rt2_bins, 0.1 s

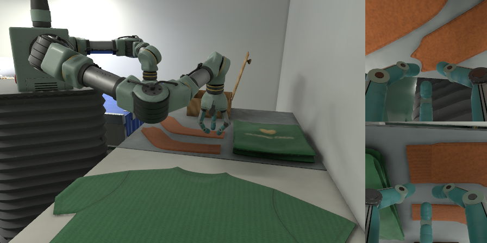R 554 -346 73, 10 16 -98, -45 89 10, 26, tips 0 -26 145, 16 9 144, -16 9 144. L 406 -66 71, 0 0 -100, -2 -100 0, 27, tips 0 26 145, 17 -10 144, -17 -10 144. Base. Camera 58 -1177 408, 39 87 -30, 91 -40 2

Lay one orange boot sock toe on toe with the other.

0 128 128 128 128 128 128 192 128 125 130 133 131 130 123 131 130 128 128 128 128 128 128 190 128 128 128 128 128 128 128 128 128 128 128 128
